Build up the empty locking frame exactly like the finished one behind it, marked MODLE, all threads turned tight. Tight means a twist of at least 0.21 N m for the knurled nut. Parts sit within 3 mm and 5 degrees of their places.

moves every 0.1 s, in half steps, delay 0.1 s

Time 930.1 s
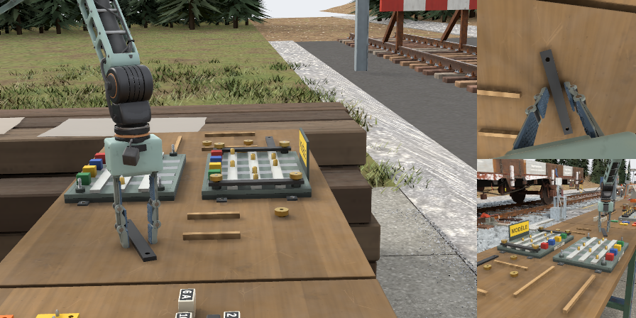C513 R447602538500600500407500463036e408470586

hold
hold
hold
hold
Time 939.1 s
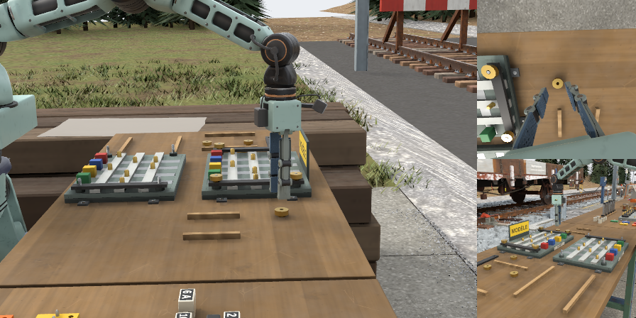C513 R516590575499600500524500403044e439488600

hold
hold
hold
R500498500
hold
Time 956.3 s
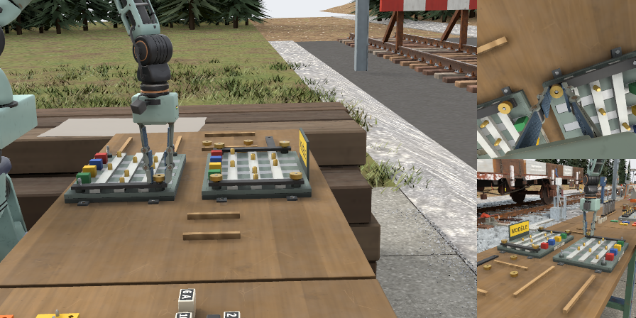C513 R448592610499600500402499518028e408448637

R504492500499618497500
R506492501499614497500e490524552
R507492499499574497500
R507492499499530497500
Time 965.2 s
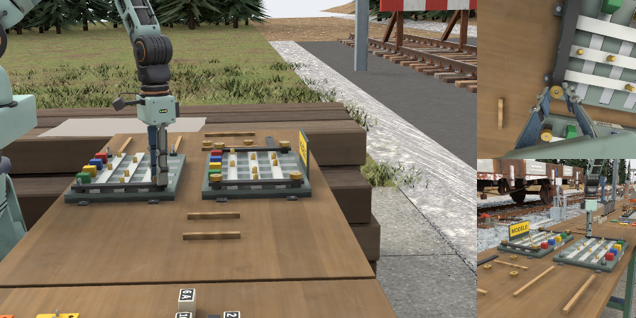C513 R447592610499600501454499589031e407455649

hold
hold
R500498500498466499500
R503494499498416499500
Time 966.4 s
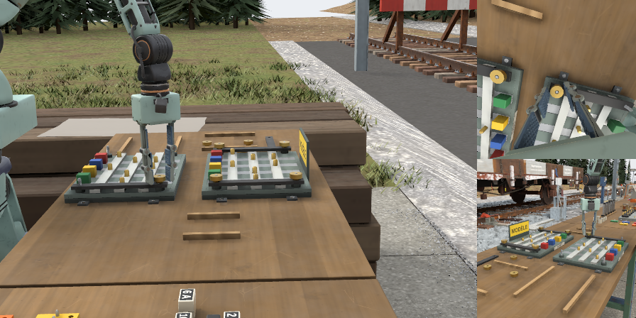C513 R448591610500600500420500440037e408446631

R499500502499380502500
R500502500500380500500
R498500499502378501500
R498500499501380503500
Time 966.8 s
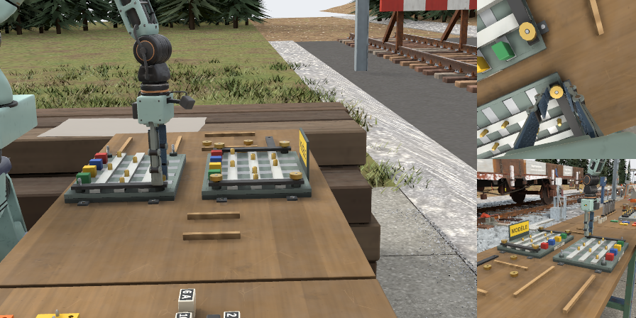C513 R448591610500600500497500400037e408444622

R500500500499380502500
R500502500499380502500
R498502499501382503500e503500465
R498500499501380503500
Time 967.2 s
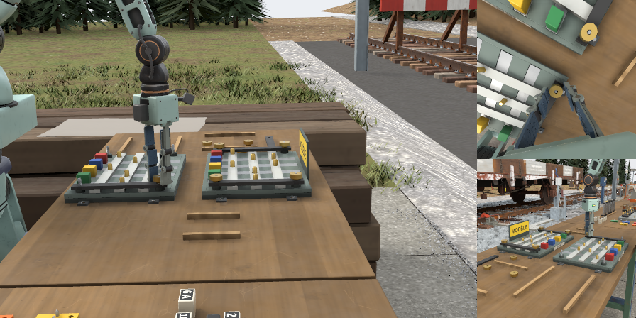C513 R448591610500600499576499436037e409443612

R499500502502380501500
R499500502502382501500
R498502499501380503500
R498502499501380503500
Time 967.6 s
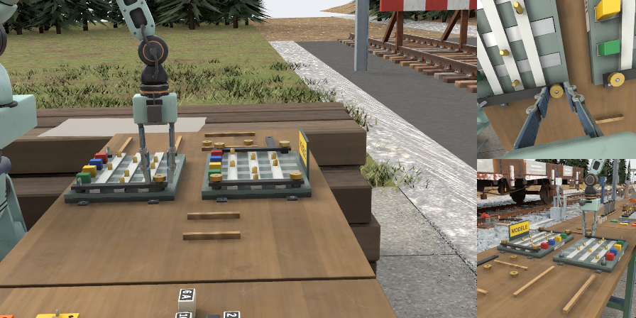C513 R448591610500600500598500519037e409443604

R500502500502382501500
R500500500502382501482
R497500501500410500500e500504475
R500500500500458500500
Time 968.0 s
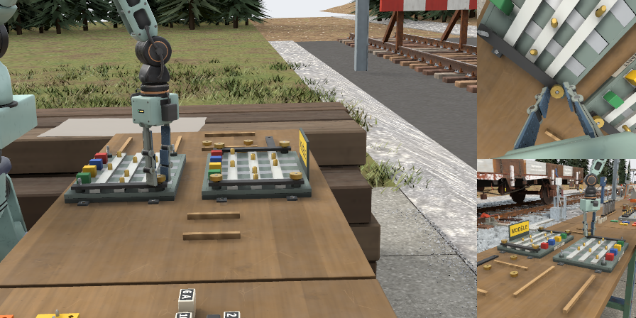C513 R448591610500600500548500587031e410444594

hold
hold
R498500499500534500500
R498500499500582500500
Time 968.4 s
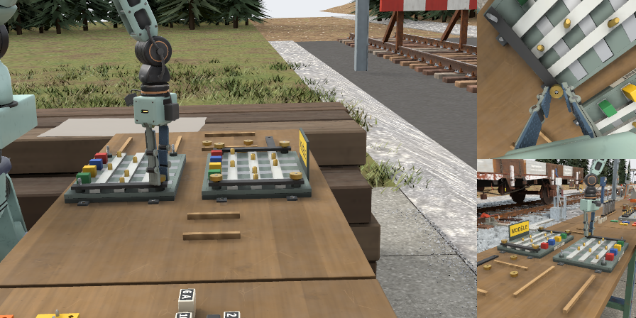C513 R448591610500600500542500591028e410444593

R498500499500612500500
R498500499498622499500
R498500499498622499500
R498500499498620499500e498496551
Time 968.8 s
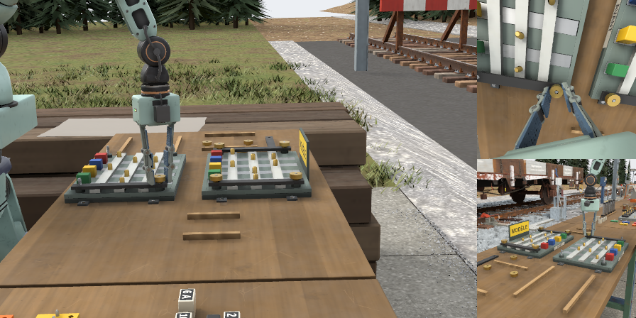C513 R448591610500600500594500533028e410444600

R498498499498624499500
R499498497496620498500
R499498497496622498500
R501498498499620497500
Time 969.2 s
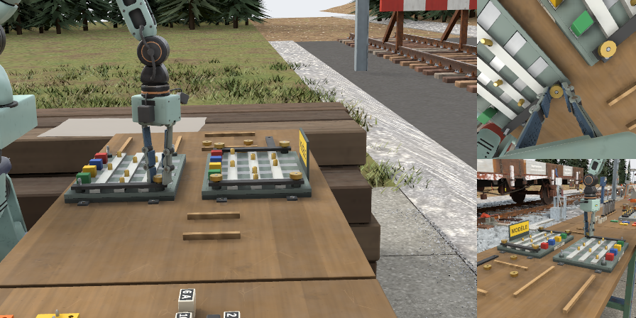C513 R448591610499600500585501447028e409443609

R501498498499622497500
R501496498496622498500
R501496498496620498500
R501496498496620498500
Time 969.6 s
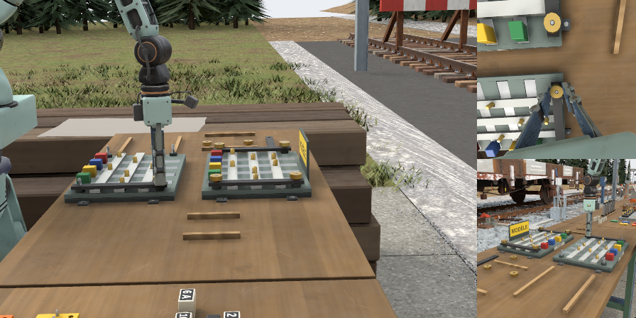C513 R448592610499600501511501401028e409444617

R501496498498618499500
R503496499498620499500
R503496499498620499500e494512558
R504494497497618496500
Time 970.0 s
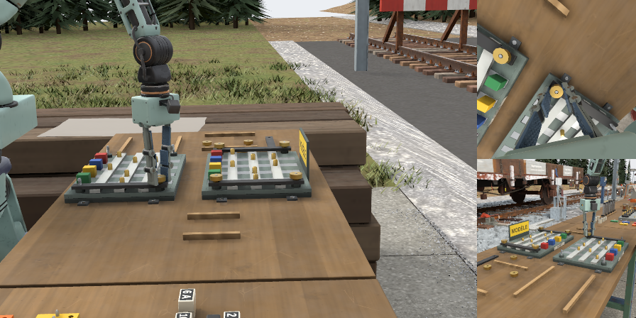C513 R448592610499600501429500430028e409445626

R504494497496620498500
R504494497498620499500
R505494498499618497500
R505494498499618497500
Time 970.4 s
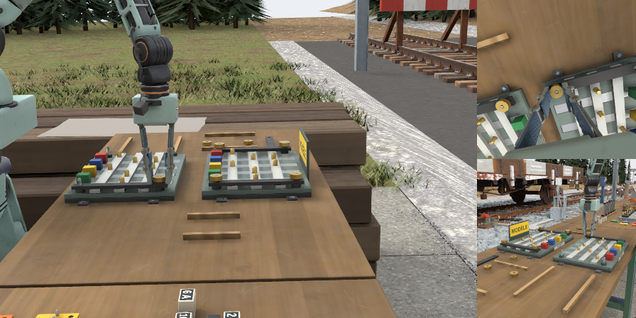C513 R448592610499600501401499512028e408449637

R505492498499618497500
R505492498499618497500
R505492498499588497500e491520543
R507492499499542497500e493510526
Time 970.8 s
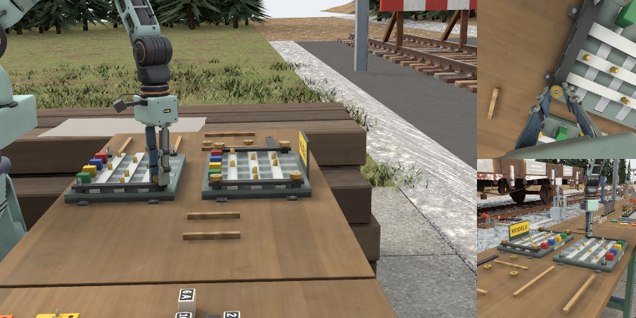C513 R447592610499600501445499583028e407454646

Re493498508
hold
R500500500500500500500
hold
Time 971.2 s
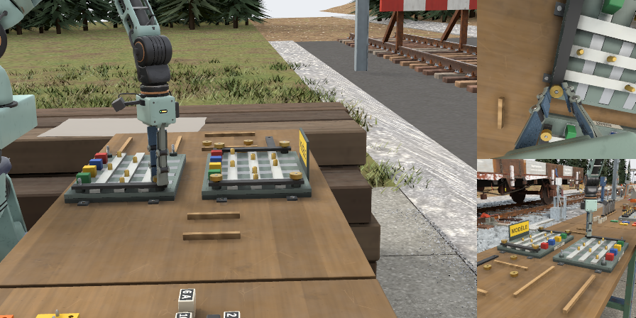C513 R447592610499600501453499589028e407456649

hold
hold
hold
R500500500500498500510
R500500500500500500508
